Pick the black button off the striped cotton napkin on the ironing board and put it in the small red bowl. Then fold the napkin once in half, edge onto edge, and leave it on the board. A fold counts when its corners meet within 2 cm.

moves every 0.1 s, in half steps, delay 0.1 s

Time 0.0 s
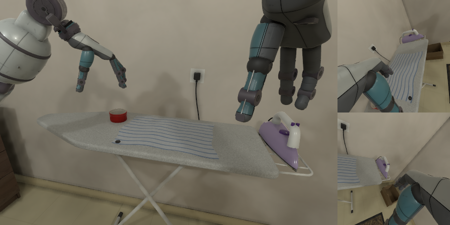C521 R544520318500600500583500556119t521486652i530630654m506630655e575491203 L444535398500600500418500443119t521514652i530370654m506370654e343562374

hold
Li499500500m500502500
Li497500500m500524498
Li494500500m500554482
Li493500499m502565454
Lm503546449
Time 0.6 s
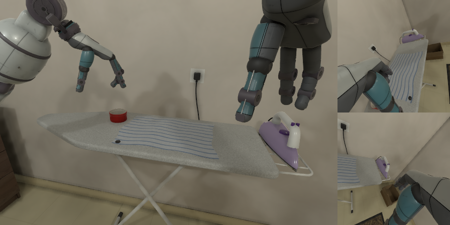C521 R544520318500600500583500556119t521486652i530630654m506630655e575491203 L444535398500600500418500443094t521514652i524372654m506427633e343562374

Lm502519465
hold
Lm500502492
Lm500500494
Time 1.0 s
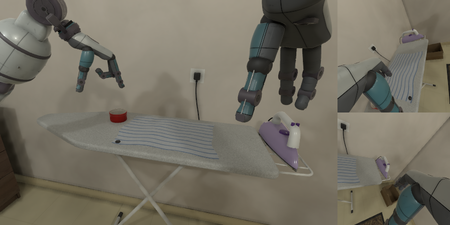C521 R544520318500600500583500556119t521486652i530630654m506630655e575491203 L444535398500600500418500443083t521514652i522374654m508445598e343562374

Ri499500500m500498500
Ri497500500m500476498
Ri494500500m501446482
Ri493500499m502435454
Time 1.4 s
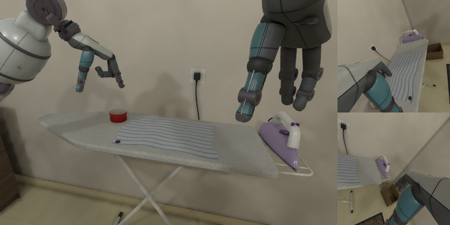C521 R544520317500600500583500556108t521486652i527630653m506600650e575491203 L444535398500600500418500443083t521514652i522374654m508445593e343562374

Rm502454449
Rm502481465
hold
Rm500498492
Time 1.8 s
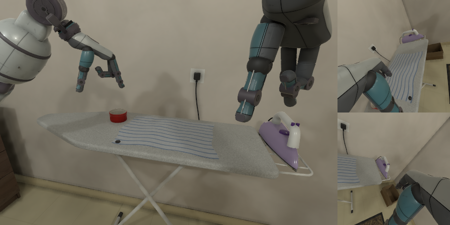C521 R544520317500600500583500556084t521486652i522626654m508555599e575491203 L444535398500600500418500443083t521514652i522374654m508445593e343562374

Rm500500494 Li500501500
Rm500500496 L502512506t500497501i500504501
L502532514500502500500t500493501i500506500
L504560524500506500500t500490501i499506499
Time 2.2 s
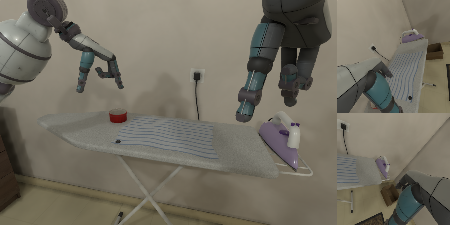C521 R544520317500600500583500556083t521486652i522626654m508555593e575491203 L444538400500600500417500444077t522510653i522381656m508445593e343564374

L507582534500510500500t500490501i500507499
L507596535500512500500t500490500i500508499
L509604533500512500500t500490500i500509500
L509606529500512500500t500489500i500510496
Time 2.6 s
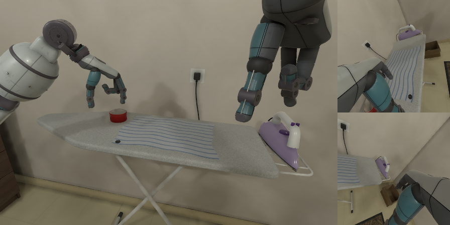C521 R544520318500600500583500556083t521486652i522626654m508554593e575491203 L446554406500600500414500450060t522498654i522390655m508445593e343574371

L508606525500514500500t500491499i501510490
L508600518502514499500t500490493i502509485
L508592512502512499500t501490486i502508485
L506580506500512500500t502490483i502509491
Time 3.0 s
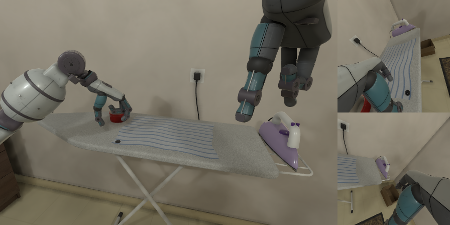C521 R544520318500600500583500556083t521486652i522626654m508554593e575491203 L448578411500600500409500459036t522482646i524406639m508445593e342591363

L505568503500512500500t502493487i502509497
L506554500500510500500t501493493i501503499
L504540501499506498500t500492497i500503499
L503522501499504498500t500501502i500503499
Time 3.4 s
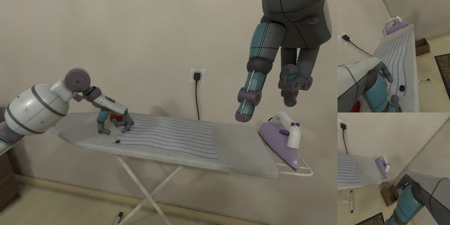C521 R544520318500600500583500556083t521486652i522626654m508554593e575491203 L449590411500600500406500466023t524473633i525413635m508445593e341596359

L500510500t500497501i501508497m500501497
Lt500502499i500501500m500501500
L500500500t500498498m500500501
Lt500497499i499498502
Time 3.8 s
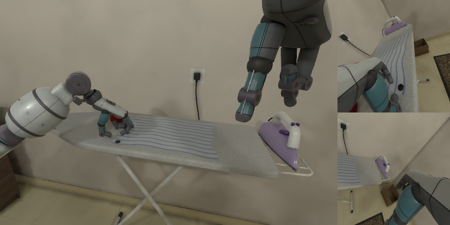C521 R544520317500600500583500556083t521486652i522626654m508554593e575491203 L449591411500600500406500467020t524472633i526417634m508446592e341597358

L501502497t501494498i501504499m500500498
L503504495t500498500i500499500m501500500
L505504490t500499500i500498500m500500501
L505504490
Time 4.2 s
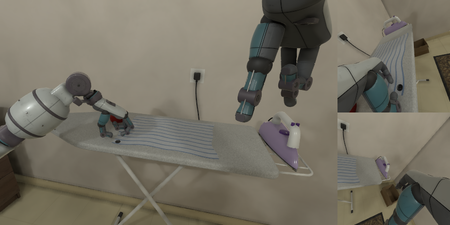C521 R544520317500600500583500556083t521486652i522626654m508554593e575491203 L450592410500600499406500467016t524468633i526417634m509446592e341598358

L505504490
L505506490
L505506490
L504506492
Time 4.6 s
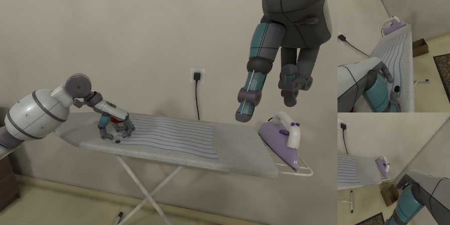C521 R544520317500600500583500556083t521486652i522626654m508554593e575491203 L451593408500600500406500467017t524468633i526416635m508446593e341598357

L504504492
L503506495
L501506497
L500508500
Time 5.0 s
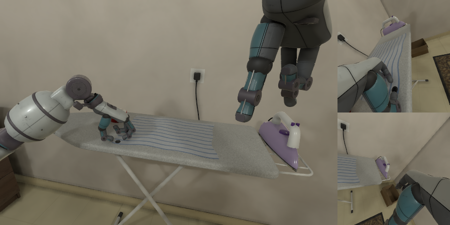C521 R544520317500600500583500556083t521486652i522626654m508554593e575491203 L451594407500600500406500467017t524468633i526416635m508446593e341599357

L498508501
L498510501
L500510500
L500510500
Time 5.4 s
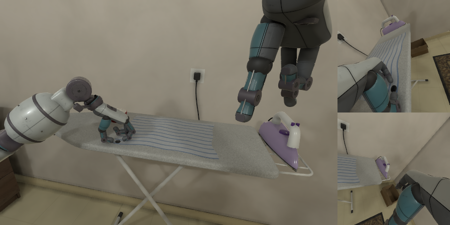C521 R544520317500600500583500556083t521486652i522626654m508554593e575491203 L451596407500600499406500467017t524468633i526416635m508446593e341600356

L500510500
L500500500
Li500500502
hold
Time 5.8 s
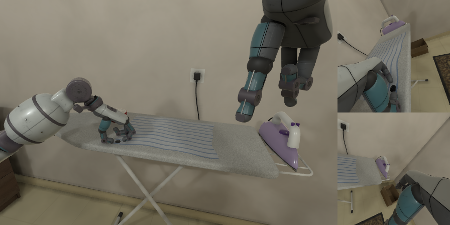C521 R544520317500600500583500556083t521486652i522626654m508554593e575491203 L451596407501600499406500467017t524468633i526416635m508446593e341600355

Li500500501
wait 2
Lt500498500i500503500
L500502500501500502500t500495500i500505500
hold
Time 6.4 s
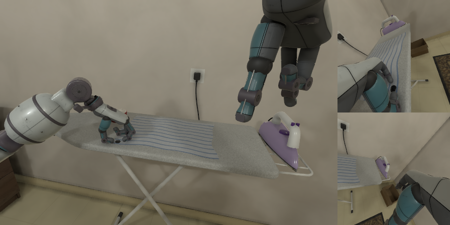C521 R544520317500600500583500556083t521486652i522626654m508554593e575491203 L451596407500600500406500467014t524466633i526418635m508446593e341600356

Li501505500
Li501505500
Lt500499500i501505500
Lt499498500i500505500
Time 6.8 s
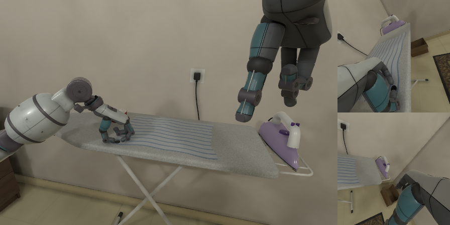C521 R544520317500600500583500556083t521486652i522626654m508554593e575491203 L451596407500600500406500467007t524463633i527424635m508446593e341600356

Lt500497500i500505500
Lt500497500i500505500
Lt501500500i500501500
Lt501497499i501503499m500500498
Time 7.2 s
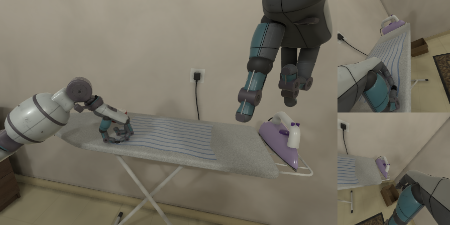C521 R544520317500600500583500556083t521486652i522626654m508554593e575491203 L451596407500600500406500467005t524462634i527426636m508446593e341600356

Lt500496498i501504498m500501496
L500500500
L500492500m500500496
L500482500m500500496
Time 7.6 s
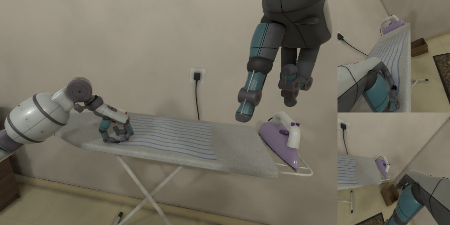C521 R544520317500600500583500556083t521486652i522626654m508554593e575491203 L451596407500600500406500467005t524462633i527426636m508447589e341600356

L500472500m500500496
L500462500m500500496
L500450500
L500452500m501499497
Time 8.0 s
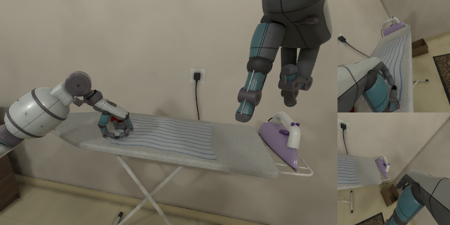C521 R544520317500600500583500556083t521486652i522626654m508554593e575491203 L451588407500600500406500467005t524462633i527426636m508446584e341595359

L500472500
L500490500
L500500500
hold
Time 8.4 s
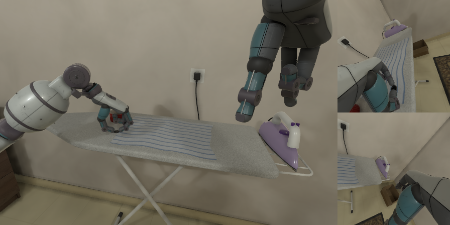C521 R544520317500600500583500556083t521486652i522626654m508554593e575491203 L451584407500600500406500467005t524462633i527426636m509445582e342593361

Lm500499499
hold
L498486507
L495466518
L490452541
L484450566
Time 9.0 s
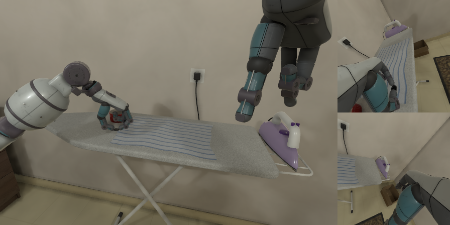C521 R544520317500600500583500556083t521486652i522626654m508554593e575491203 L451580409500600500406500467006t524462633i527426636m509444581e342589364

L476466588
L472484602
L470498609
L472500608502500499500
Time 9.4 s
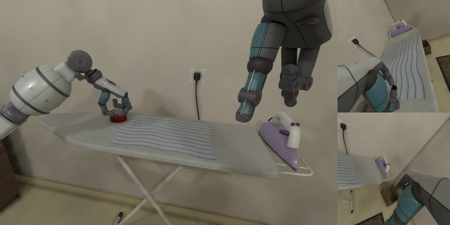C521 R544520317500600500583500556083t521486652i522626654m508554593e575491203 L446574425500600499406499467006t524462633i527426636m509444581e343582368

L472500606
L473500605
L473508599
L478516587
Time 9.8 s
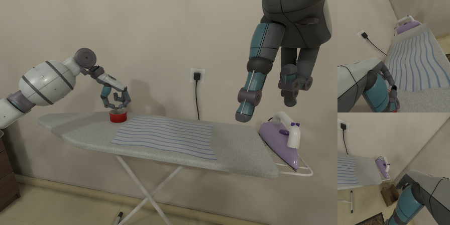C521 R544520317500600500583500556083t521486652i522626654m508554593e575491203 L440574448500600499406499467006t524462633i527426636m509444581e345572373

L483532564
L490544539
L495548518
L500540506
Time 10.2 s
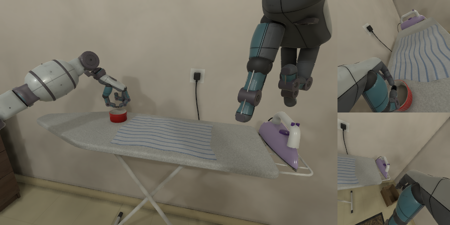C521 R544520317500600500583500556083t521486652i522626654m508554593e575491203 L436580462500600499406499467006t524462633i527426636m509444581e346566375

L501526502t500498499i500502499
Lt500501500i500499500
hold
Lt500501500
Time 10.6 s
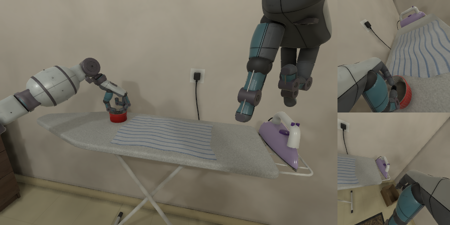C521 R544520318500600500583500556083t521486652i522626654m508554593e575491203 L436585463500600500406500467006t524462633i527426635m509444581e346568375

Lt500503500i499495500m500501504
Lt500506501i499492500m499500507
Lt500504500m499500507
Lt500501500m500500507
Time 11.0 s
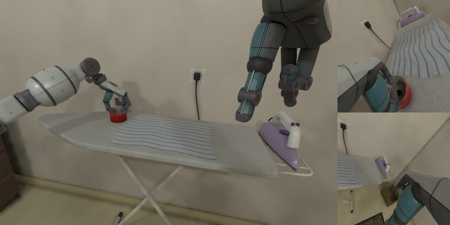C521 R544520318500600500583500556083t521486652i522626654m508554593e575491203 L437585463500600500406500467014t524466634i526420635m509445586e346568375

Lm500501505
hold
L500490500
L500476500m500500501
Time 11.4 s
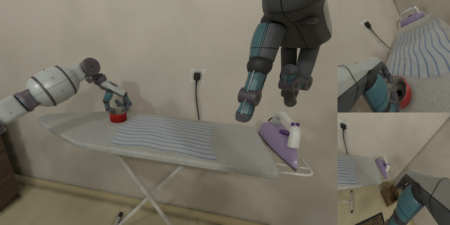C521 R544520317500600500583500556083t521486652i522626654m508554593e575491203 L437585463500600500406500467014t524466634i526418636m509446592e346568375

L500454500
L499438498
L500436500
L502444499
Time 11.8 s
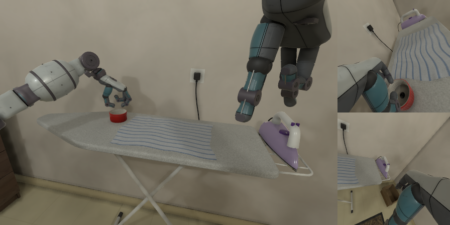C521 R544520317500600500583500556083t521486652i522626654m508554593e575491203 L436575463500600500406500467014t524466634i526418636m509446593e346561376

L500466500
L500486500
hold
hold
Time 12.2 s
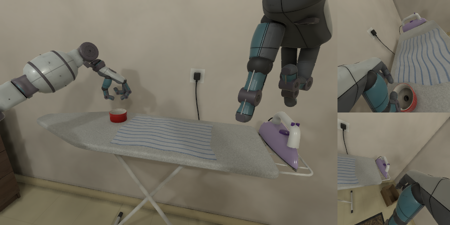C521 R544520317500600500583500556083t521486652i522626654m508554593e575491203 L436569463500600500406500467014t524466634i526418636m509446593e347558377

hold
Lt501502502i499497503
Lt501511512i497486514
Lt501524519i496468518
Lt500535516i497465512
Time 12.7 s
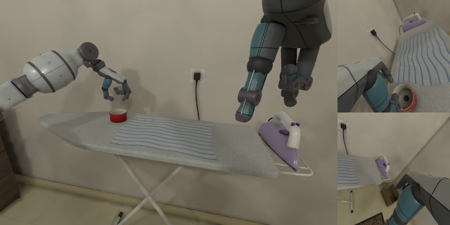C521 R544520317500600500583500556083t521486652i522626654m508554593e575491203 L436569463500600500406500467035t525478646i522400651m509446593e347558377

Lt500532507i499474503
Lt497521500
Lt497510498i500493499
Lt497505498
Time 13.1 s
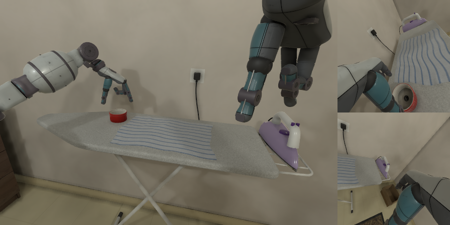C521 R544520317500600500583500556083t521486652i522626654m508554593e575491203 L436569463500600500406500467082t523511653i521372653m509446593e347558377

Rt500501500i499499500 Lt499499500i500499500
R500506513t500504501i499495500 L503500497t499494501i500504501
R500514534500498500500t500507501i500493500 L508500491500496500500t500491501i500507501
R498526559500494500500t500509501i500494499 L511502488500492500500t500489501i500509501
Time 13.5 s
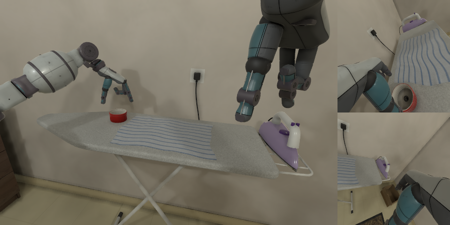C521 R544521319500600500583500556077t521489652i521619656m508554593e575491204 L437568462500600500406500467078t521508653i521374654m509446593e347558377

R496534579500490500500t500510501i500494499 L513506487500488500500t500490500i500509500
R498538591500488500500t500510500i500493499 L516506484500484500500t500490500i500510500
R498540597502484499500t500511500i500491500 L518506479499480498500t500490500i500510500
R498542597502482499500t500511500i500490500 L523502474499478498500t500489500i500510500
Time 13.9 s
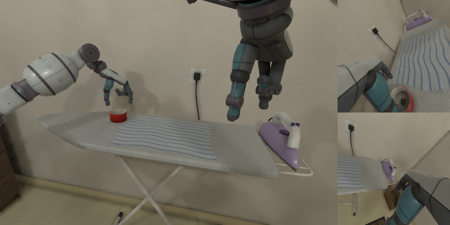C521 R544528336500600499579501562060t522502653i521610655m508554593e574494216 L440569459500600500410500457058t521495653i521388654m509446593e346562376

R498542597502480499500t500510500i500490500 L525504473500476500500t500489500i500510500
R499542599502480499500t500510500i500496500 L527504472501474502500t500491500i500511500
R499542599502480499500t500509500i500495500 L528508470500474500500t500498500i500505500
R497542600503480501500t500501500i500496500 L529510467500474500500t500498500i500505500
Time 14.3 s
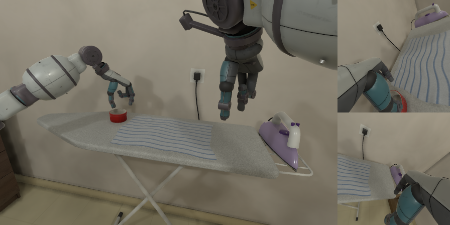C521 R543537356500600498569501572042t522515653i521600655m508554593e571501231 L445570453500600500419500442039t521483653i521401654m509446593e346566375

R497542600504480501500i500499500 L527512468500474500500t500498500e494502496
R499542599504480499500t500501500i500498500 L526514470500474500500i500504500m500500499
R498542597504480499500i500496500 L525514473500474500500t500501500i500500501m499500500
R496542598502480499500t500511499i501488499m500500497 L522518476500474500500t500499500i500499500m500500501
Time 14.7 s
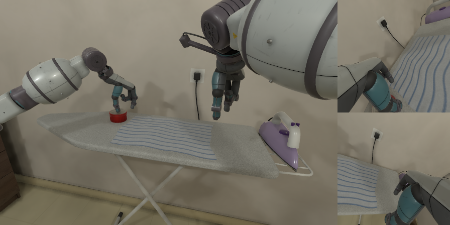C521 R543545377500600499558501581039t522516653i521597655m508554593e566508246 L451573447500600501431500427036t522481654i522405655m509446592e345567374

R499542599502480499500t500501500i500501500m501500500 L518520479500474500500i500499500m500500501
R499542599504480501500t500501500i500503500m500500501 L515522482500474500500
R499542599504480501500t499498500i499506500 L514522485500476500500
R498544597504480499500t500499500 L513522487500476500500
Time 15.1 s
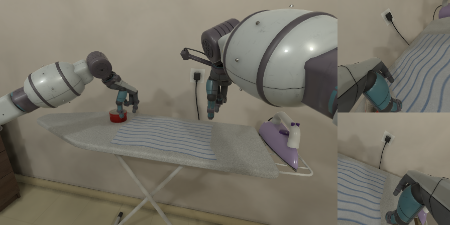C521 R543554397499600499546501589034t522520653i522595655m509554593e558515261 L455577443500600501447500415036t521481653i522403655m508446593e344566374

R497550595504480499500 L510524491500474500500
R498560585504480499500 L504524494500474500500
R499572574502480499500 L503522497500474500500
R499578555502480499500 L503520497500476500500
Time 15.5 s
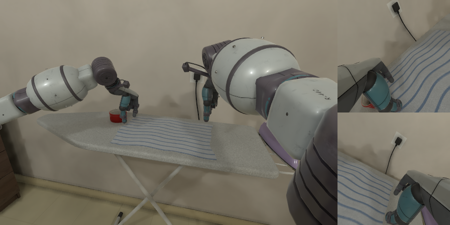C521 R542565416500600499532501595035t522520653i521596654m508554593e545524277 L456582441500600501463500407036t521481653i522403655m508446593e345564375

R499578536504482499500 L501518497500476500500
R502570518504484499500 L502516499500480500500
R501560508502486499500 L502512499500484500500
R501548504502490499500 L500512500500488500500
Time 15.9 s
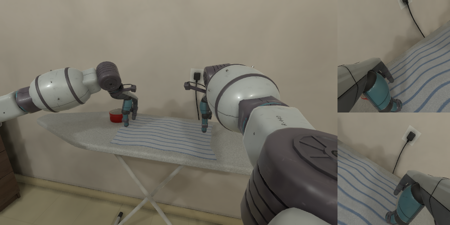C521 R542582423500600499519501598035t522520653i521597654m508554593e538536284 L457586441500600500480500402036t521481653i522403655m508446593e345560376

R501538502 L500510500500492500500
R500522500
hold
R500500500500498500500
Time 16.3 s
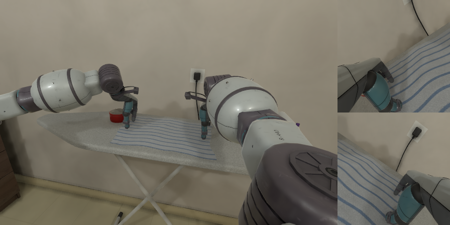C521 R542588423500600500517500599035t522520653i521597654m508554593e539539284 L457587441500600500484500401036t521481653i522403655m508446593e345559376

hold
hold
hold
R503502501 L498502501
R505504503 L498504501
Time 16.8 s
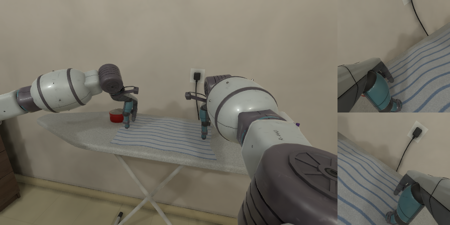C521 R542588423500600500516500599035t522520653i521597654m508554593e539540284 L457587441500600500483500401036t521481653i522403655m508446593e345558376

R506506504 L499506503
R506506504 L499508503
R505514503 L499512503
R504524499 L500518500
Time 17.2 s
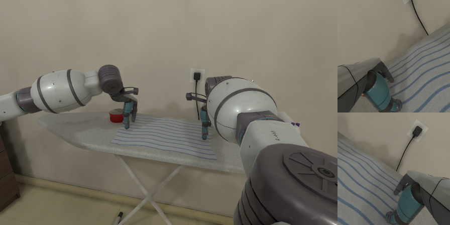C521 R544589424500600500516500599035t522520653i521597654m508554593e537541285 L456589441500600500483500401036t521481653i522403655m508446593e345560376

R502524499 L500518500
R500514500 L500512500
R500512500 L501508502
R501510502 L501508502i500501500
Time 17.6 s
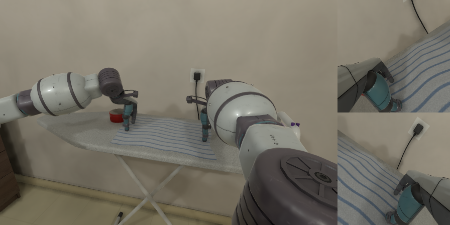C521 R544591424500600500516500599035t521520653i521597654m508554593e537542285 L456591441500600501483501401036t522481653i522403655m508446593e345561375

R501508502t500499500
R501508502i501499500
hold
Lt500499500
R500508500t500503500i500496500 L500508500
R499508498t500507500i500494500m500500499 L499508498t500490499i501510499m500500498
